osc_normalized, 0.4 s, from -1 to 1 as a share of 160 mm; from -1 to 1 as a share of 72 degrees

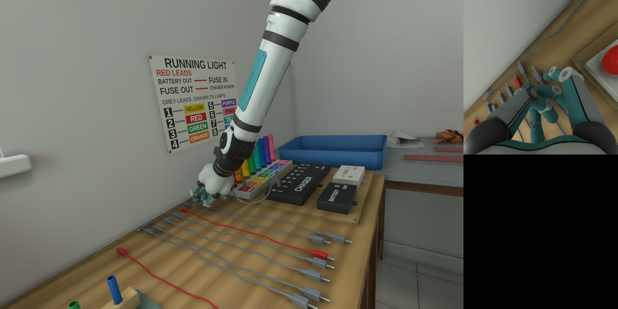R 779 42 32, 68 -11 -73, -72 12 -69, 18, tips 0 29 99, 20 -6 146, 6 -9 116, -6 -10 116, -20 -6 147. Base. Camera 308 489 319, 59 -77 -24, -80 -58 -13

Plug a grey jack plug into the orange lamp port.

[-0.005, -0.002, -0.008, 0.000, 0.000, 0.000, 0.76, 0.000, 0.000, 0.000, 0.000, 0.000, 0.000, 0.000, 0.000, 0.000, 0.000, 0.000, 0.000, 0.000, 0.000, 0.000, 0.000, 0.000, 0.000]
